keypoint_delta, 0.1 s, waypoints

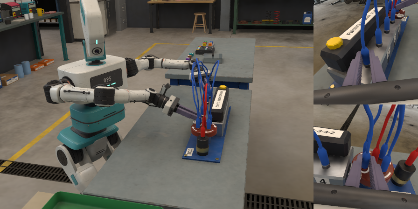R 174 697 1499, 90 36 -26, -28 1 -96, 18. L 277 701 1855, 24 37 -90, -97 3 -25, 18. Base. Camera 826, -1 38 92, 100 4 0

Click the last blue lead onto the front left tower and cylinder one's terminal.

R505523499488515486498515519 L504518496512513509479515500 B500500500
